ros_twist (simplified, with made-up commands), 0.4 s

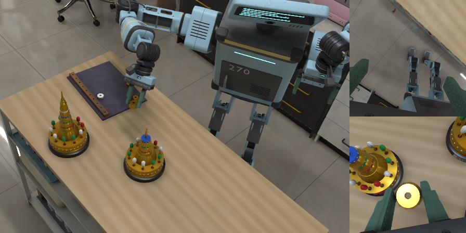R 462 -390 216, 53 -4 -85, -8 -100 0, 37. L 364 233 427, 0 0 -100, 0 -100 0, 110. Base. Camera 1525 57 1356, -67 -17 -72, -34 94 9

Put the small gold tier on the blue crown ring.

right_twist: {linear: {x: 0.141, y: 0.169, z: 0.076}, angular: {x: 0.00, y: -0.03, z: 0.00}}
right_gripper: {position: 0.027}
left_twist: {linear: {x: 0.000, y: 0.000, z: 0.000}, angular: {x: 0.00, y: 0.00, z: 0.00}}
left_gripper: {position: 0.110}
cmd_vel: {linear: {x: 0.000, y: 0.000}, angular: {z: 0.000}}
